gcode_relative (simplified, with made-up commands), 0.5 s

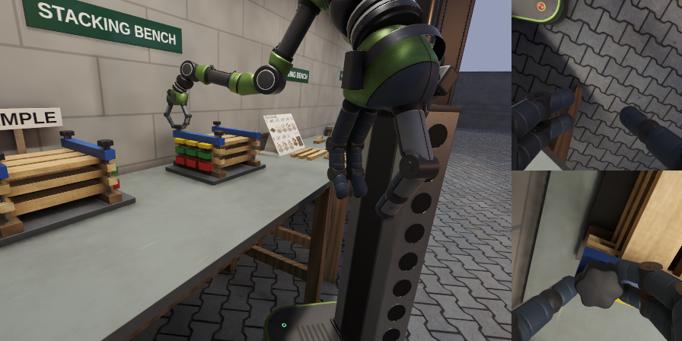R 579 -519 205, 0 0 -100, -94 34 0, 30, tips 0 -23 145, 12 23 146, -12 24 147. L 296 476 259, 0 0 -100, -9 100 0, 37, tips 0 28 145, 12 -26 146, -12 -27 147. Base. Camera 460 709 354, -18 -94 -28, -98 18 4

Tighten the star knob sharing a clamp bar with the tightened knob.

T1 G91 G1 X0.5 Y0.9 Z0.5 A0.0 B0.1 C19.6 S39.3
T1 M100 (thumb) 0.0 -10.9 1.9
T1 M100 (index) 0.0 9.5 1.5
T1 M100 (middle) 0.0 10.3 2.0
T2 G91 G1 X0.1 Y0.4 Z-0.2 A0.0 B0.0 C0.0 S37.5
